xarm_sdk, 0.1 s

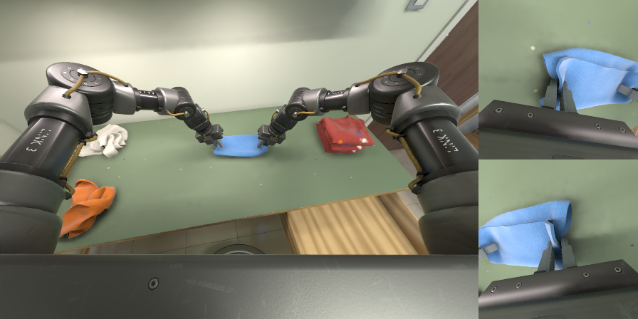R 622 -105 801, 13 34 -93, 4 -94 -34, 14. L 625 97 801, 13 -35 -93, -5 -94 34, 8. Base. Head 0 54. Camera 122 0 1385, 58 0 -81, 0 -100 0
right.set_servo_cartesian([621.8, -105.2, 800.6, -160.0, -8.0, -0.6])
right.set_gripper_position(106)
left.set_servo_cartesian([625.0, 96.6, 800.6, 159.8, -8.0, -0.2])
left.set_gripper_position(59)
base.move(0.0, 0.0, 0.0)
head.move(0.1, 54.5)

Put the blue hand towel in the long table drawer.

right.set_servo_cartesian([622.0, -105.2, 799.4, -160.0, -7.9, -0.5])
right.set_gripper_position(52)
left.set_servo_cartesian([625.1, 95.2, 798.7, 159.9, -8.1, -0.3])
left.set_gripper_position(37)
head.move(0.2, 54.4)
